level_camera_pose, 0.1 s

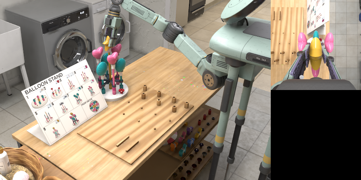R -155 735 1645, -21 94 -27, -79 0 61, 36. Base. Camera 1068, 0 54 84, 100 1 0
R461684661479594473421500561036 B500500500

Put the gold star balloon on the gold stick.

R461684661479594473421500561052
